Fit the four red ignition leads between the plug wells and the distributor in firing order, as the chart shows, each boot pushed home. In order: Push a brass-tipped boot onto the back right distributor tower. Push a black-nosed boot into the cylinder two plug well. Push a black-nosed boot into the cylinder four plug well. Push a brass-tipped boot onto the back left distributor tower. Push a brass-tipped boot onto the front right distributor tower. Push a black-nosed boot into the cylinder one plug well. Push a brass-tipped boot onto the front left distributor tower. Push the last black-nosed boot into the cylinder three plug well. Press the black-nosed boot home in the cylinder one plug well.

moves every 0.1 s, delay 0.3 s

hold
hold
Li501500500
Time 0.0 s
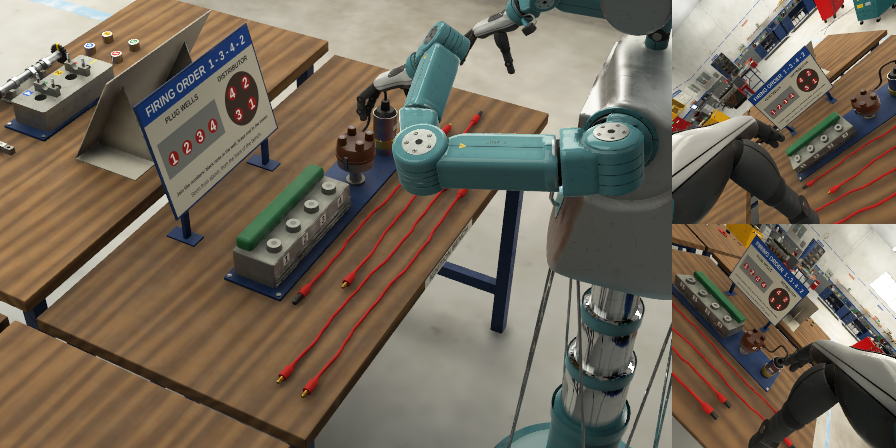C539 R584802759500600500409500541096t515488623i523605624m506606625e678768754 L527783674500600500591500459096t515512623i523394624m506394625e536751594

Li502500500m501500500
Li502500500m502500500
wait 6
Ri501500500
Ri502500500m501500500
Rm502500500
Rm502500500
hold
Ri501500500
hold
hold
B500495495
B500482484
B500468473
B500463469
B500470475
B500486488
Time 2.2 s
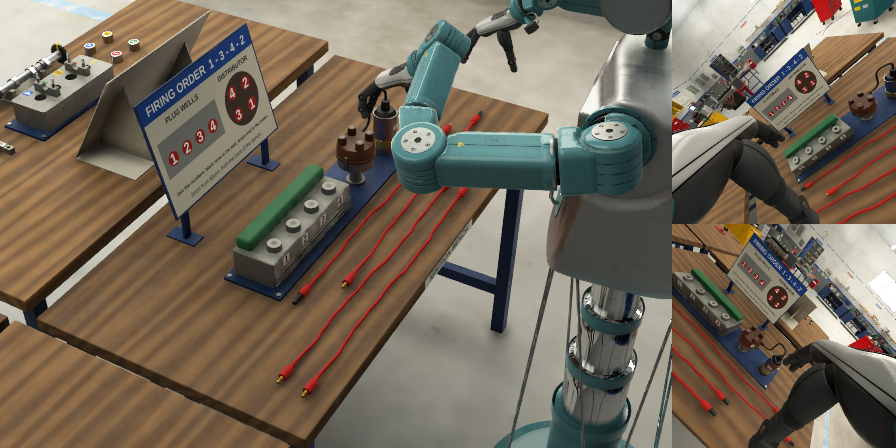C539 R588801762500600501410500543096t515488623i524605624m506606625e682768756 L529783678500600501590500457096t515512623i523394624m506394625e536751599

hold
hold
hold
hold
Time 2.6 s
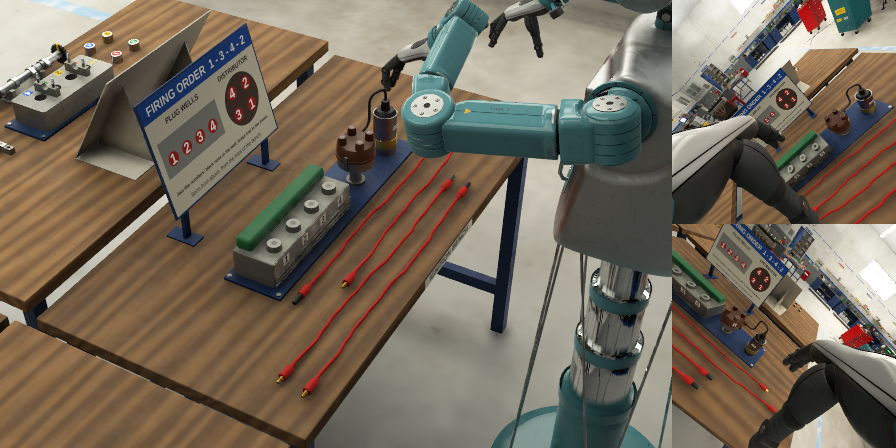C539 R604802780500600499413500549096t515488623i524605624m506606625e696768764 L540783701500600499587500451096t515512623i523394624m506394625e540751618

hold
hold
hold
hold
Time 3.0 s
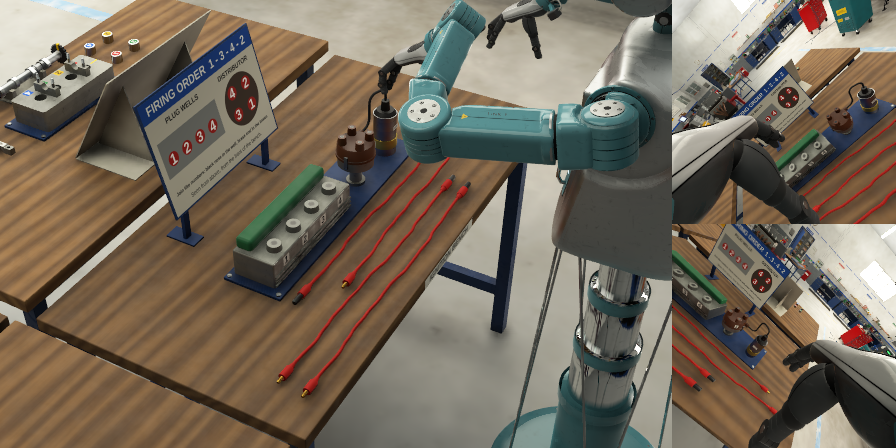C539 R603802777500600500413500549096t515488623i524605624m506606625e695768764 L538783698500600500587500451096t515512623i523394624m506394625e539751617

hold
hold
R498500498t500504501i500492501m500495500 L497501494t500496501i501508501m500505500
R497500496t500510501i500486501m500489500 L493502487t500490501i501514501m500511500
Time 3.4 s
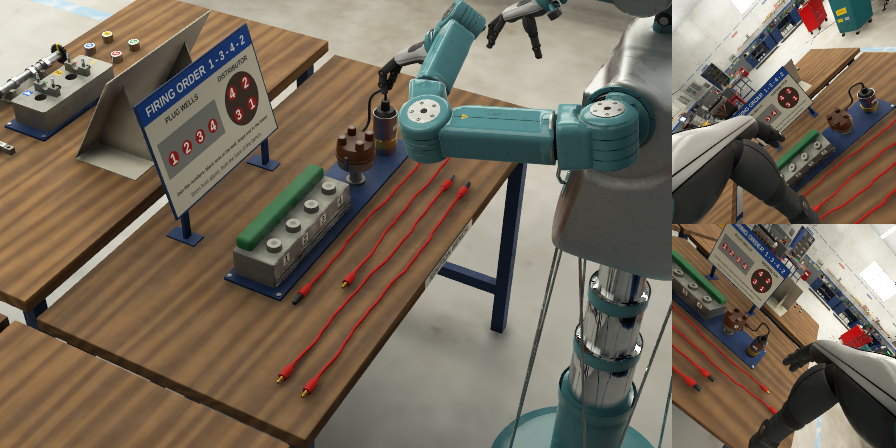C539 R603802777500600500413500549096t515488623i524605624m506606625e696768764 L538783698500600500587500451096t515512623i523394624m506394625e539751617

R495499495t500511501i500486501m500488500 L489503479t500489501i500514501m500512500
R494499495t500513500i500489500m500488500 L487504473499500500500t500487500i500511500m500512500
R493500493501500499500t500512500i500489500m500488500 L483506465t500488500i500511500m500512500
R492500492t500512500i500489500m500488500 L479507459499500501500t500488500i500511500m500512500
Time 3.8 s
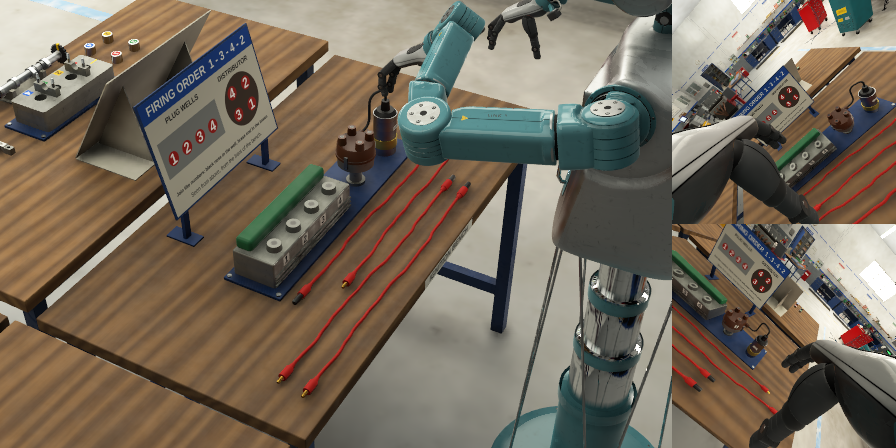C539 R602802777500600500413500549096t515490624i524600625m506604625e695768764 L537784697500600500587500451096t515510624i524400625m506397625e539751614

R490499490t500513500i500489500m500488500 L477506456499500501500t500487500i500511500m500512500e497500452
R489499489501500500500t500511500i500488500m500488500 L477507455t500489500i500512500m500512500e500498451
R488499488t500510500i500489500m500488500 L477507454499500500500t500490500i500511500m500512500
R487499487501500499500t500509500i500494500m500490500 L477507454498500500500t500491500i500506500m500510500
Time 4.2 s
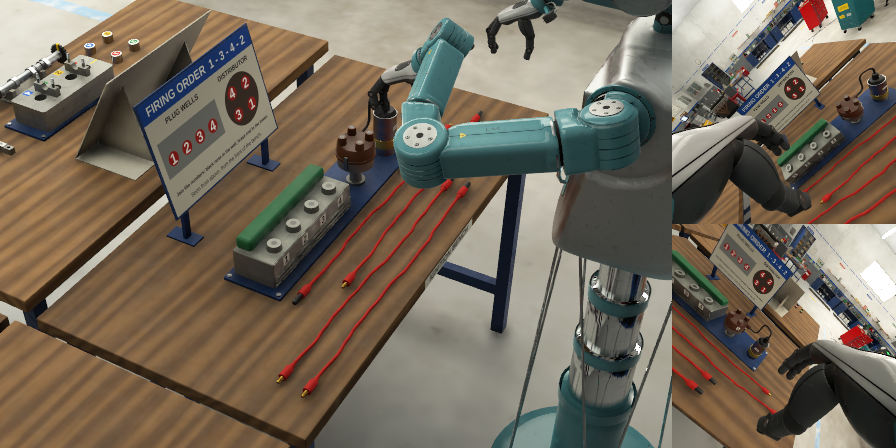C539 R599802774501600501413500549061t515508624i524582626m506586625e691771764 L530786681499600499587500451061t515492624i524418626m506414625e536754599

R485498486501500499500t500508500i500496500m500495500 L477507455t500492500i500504500m500505500
R484498485501500499500t500503500m500497500 L477507455t500497500m500503500
R484499484502500499500t500499500 L477507455499500501500t500501500
R484499484t500504499i500497499m500496499 L477507455t500496499i500503499m500504499
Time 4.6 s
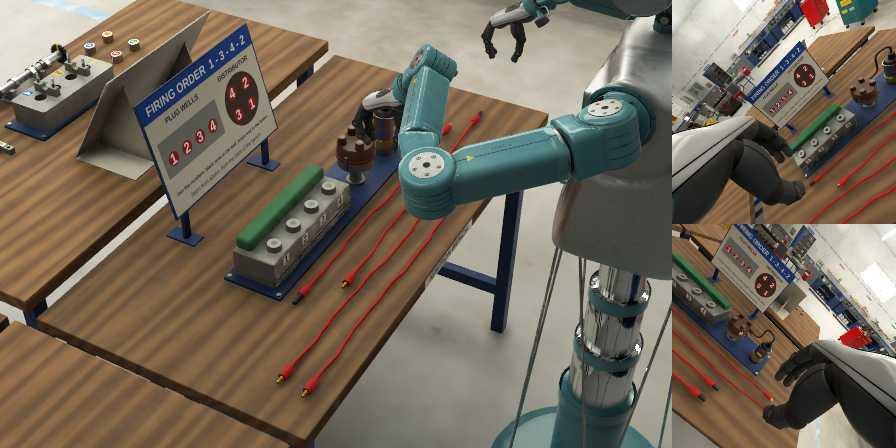C539 R595801770501600502413500549037t515519624i524570626m506573625e684775764 L521788664499600498587500451037t515481624i524430626m506427625e538753578

R484499485501500500500t500502500i500500499m500499500 L478507455t500498500i500500499m500501500
R484499485501500499500i500501500 L477507455499500500500i500499500
R485499486501500499500 L477507455498500501500
R486499487 L477507454
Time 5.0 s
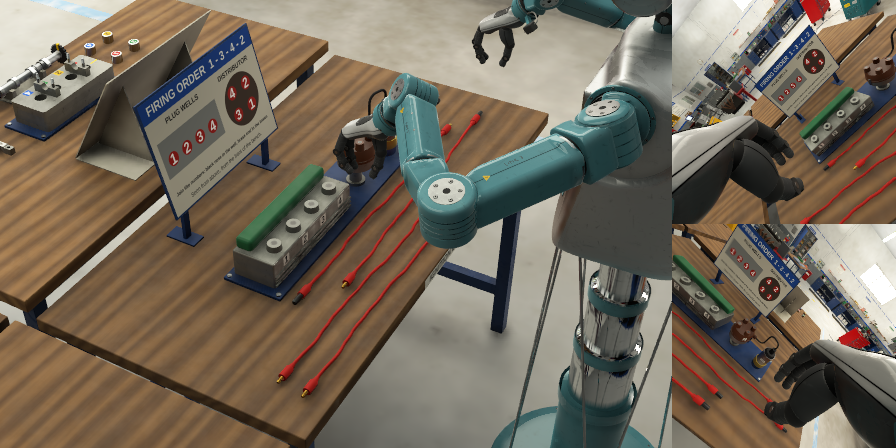C539 R587800762503600504413500549029t515524624i524567626m506568625e674779763 L510792642498600496587500451029t515476624i524433625m506432625e545752559

R488499489501500500500 L477507455
R490499490 L477507455499499500500
R491499491501500500500 L478506456499499501500
R492500492 L479506458499500501500
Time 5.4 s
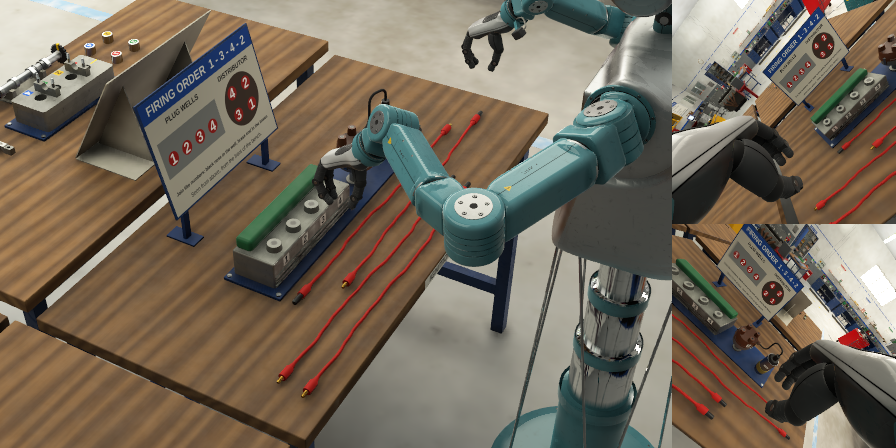C539 R581800756503600506413500549027t515526624i524568625m506567625e664782761 L500795622497600495587500450027t515474624i524432625m506433625e553748545

R493500494 L482506464
R494499495500500499500 L485505471
R496500496 L489503479499500501500
R497500497 L493502486
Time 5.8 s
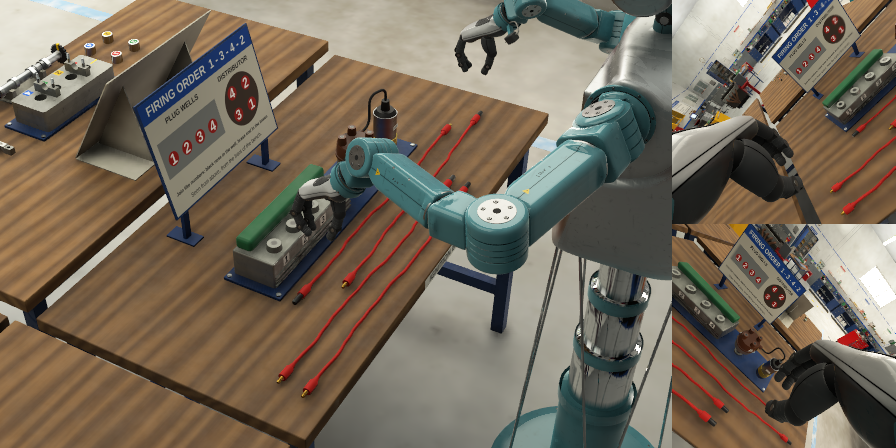C539 R577800752504600507413500549027t515526624i524568625m506567625e658784759 L491798603496600493587500451027t515474624i524432625m506433625e560745538

L497501493
hold
hold
hold
